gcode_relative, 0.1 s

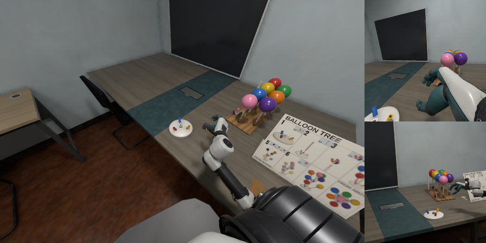R 447 -387 186, 77 -3 -63, 28 -88 38, 46, tips 15 17 124, 24 77 125, 6 78 125, -10 40 66, -21 39 60. Base. Camera 90 -39 675, 63 -30 -72, -42 -91 2

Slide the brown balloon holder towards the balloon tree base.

G91 G1 X1.1 Y-5.1 Z-1.7 A0.2 B0.0 C-0.6 S45.8
